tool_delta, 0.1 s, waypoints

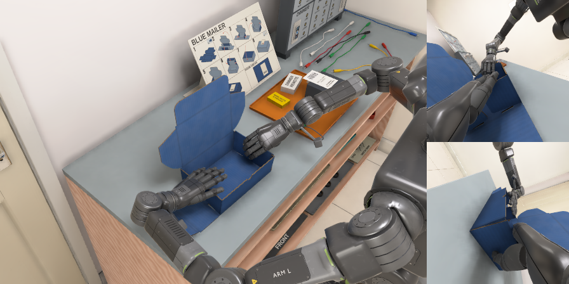R 143 923 904, -51 84 20, -66 -23 -71, 10, tips 16 46 122, 20 70 124, 4 72 124, -13 72 122, -27 74 109. L -19 937 707, 41 87 26, -59 47 -65, 30, tips 56 -104 74, 27 -143 97, 4 -154 102, -18 -145 97, -40 -124 83. Base. Camera 952, 0 69 72, 100 0 0

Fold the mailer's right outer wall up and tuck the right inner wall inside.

R508496513498498499490t504528484i499488497m500495499r500496499l501498500 L500501502500500500501t498500501i500500500r500500500l500501502 B500500500
